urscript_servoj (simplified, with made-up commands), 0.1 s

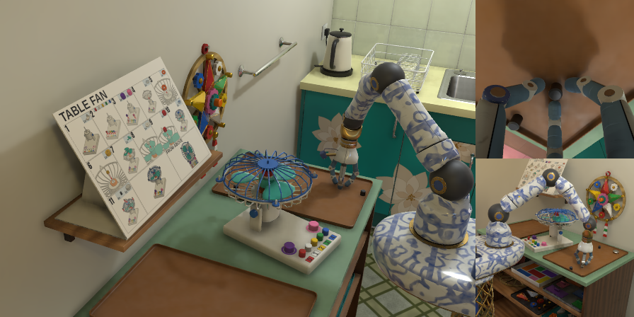R joints 32 48 -19 96 28 44 17, 413 -328 23, 3 10 -99, 12 -99 -9, 30, tips 0 -23 147, 20 11 146, -20 11 147. Torso joints 543. Base. Camera 95 1341 1007, 35 -81 -47, -91 -41 2
servoj([0.5566, 0.8406, -0.3283, 1.6791, 0.4869, 0.7647, 0.2930])
rq_move(202)
set_thumb([0.000, -0.023, 0.147])
set_index([0.020, 0.011, 0.146])
set_middle([-0.020, 0.011, 0.147])
set_torso([0.543])
set_base([0.000, 0.000, 0.0000])

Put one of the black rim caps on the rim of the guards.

rq_move(215)
set_thumb([0.000, -0.017, 0.147])
set_index([0.016, 0.009, 0.146])
set_middle([-0.015, 0.008, 0.147])
set_base([0.000, 0.000, 0.0001])
